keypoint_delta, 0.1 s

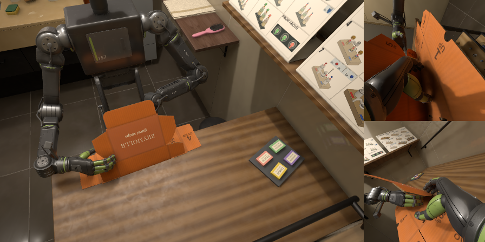R -285 828 443, 67 29 69, 74 -21 -63, 69, tips 15 5 125, 21 89 123, 4 90 125, -12 92 122, -28 93 108. L -145 902 506, 29 73 -62, 87 7 49, 84, tips 6 3 123, 16 -97 125, 3 -96 125, -12 -98 122, -28 -98 106. Base. Camera 1734, 2 81 59, 100 -3 0

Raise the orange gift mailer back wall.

R517506466488527495496538487t500499500i500500502m500500500r499500500l501499500 L502512498498502503506506506t509499501i504502501m500500500r500500500l500500500 B500500500
